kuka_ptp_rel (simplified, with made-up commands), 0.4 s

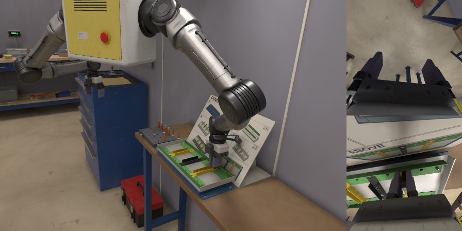R joints -30 54 -21 111 33 -61 65, 180 -391 63, -1 0 -100, -50 -86 0, 12. L joints -27 45 7 126 43 -94 20, 265 410 210, 0 0 -100, 0 -100 0, 94. Torso joints 633. Base. Camera -724 -710 625, 81 48 -35, 52 -85 3

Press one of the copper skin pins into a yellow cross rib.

R: PTP_REL {A1 0.03, A2 -0.21, A3 -0.10, A4 -0.25, A5 -0.14, A6 0.14, A7 -0.10}
R: GRIP(0.3)
L: PTP_REL {A1 -0.05, A2 0.03, A3 0.08, A4 0.05, A5 0.05, A6 -0.03, A7 0.00}
